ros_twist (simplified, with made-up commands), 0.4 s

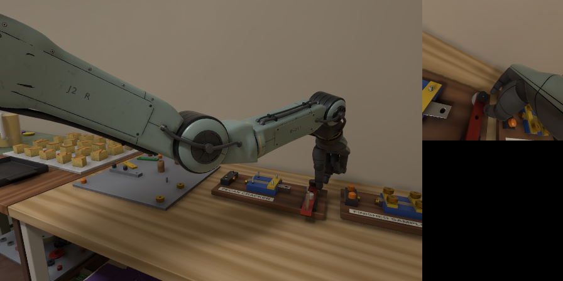R 767 -421 61, 0 1 -100, 96 -27 0, 18, tips 20 30 149, 20 83 150, 8 52 89, -13 49 80. Base. Camera -17 -432 362, 87 43 -24, 44 -90 0

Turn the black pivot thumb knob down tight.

twist: {linear: {x: -0.004, y: 0.098, z: 0.000}, angular: {x: 0.00, y: 0.00, z: 0.00}}
gripper: {position: 0.018}
thumb: {thumb_x: 0.003, thumb_y: 0.003, thumb_z: -0.001}
index: {index_x: 0.000, index_y: 0.000, index_z: 0.000}
middle: {middle_x: 0.000, middle_y: 0.000, middle_z: 0.000}
ring: {ring_x: 0.000, ring_y: 0.000, ring_z: 0.000}
cmd_vel: {linear: {x: -0.001, y: 0.000}, angular: {z: -0.001}}
